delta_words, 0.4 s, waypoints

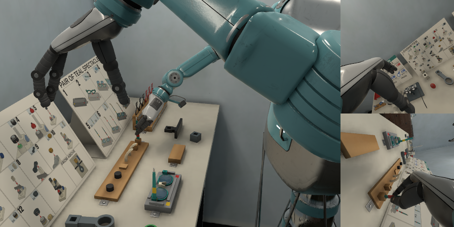R -111 535 1049, -57 82 8, -21 -5 -98, 0, tips 15 40 123, 17 54 125, 6 44 66. L -130 184 476, 0 100 0, 100 0 -4, 96, tips 15 12 123, 21 -106 124, 4 -106 125. Base. Camera 1361, 0 41 91, 100 -1 0

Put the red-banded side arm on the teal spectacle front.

R right 2 up 35 near 6 open 1t502509497i501491497m500501497 L right 0 B500500500
